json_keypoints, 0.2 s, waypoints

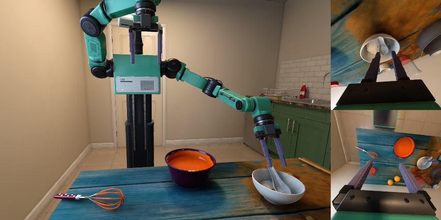R 448 44 468, 0 0 -100, 0 100 0, 80. L 552 498 110, 53 0 -85, 33 92 21, 32. Camera 1053 35 398, -98 12 -17, 13 99 0
{"right": {"points": [448.7, 44.4, 587.7, 448.4, -5.8, 467.8, 448.5, 94.2, 467.6]}, "left": {"points": [487.5, 498.3, 211.1, 560.2, 522.6, 115.0, 543.1, 474.2, 104.2]}}

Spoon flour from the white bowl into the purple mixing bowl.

{"right": {"points": [448.6, 44.3, 587.6, 448.5, -5.8, 467.7, 448.5, 94.2, 467.6]}, "left": {"points": [487.5, 497.0, 206.7, 560.1, 521.2, 110.7, 543.1, 472.9, 99.8]}}
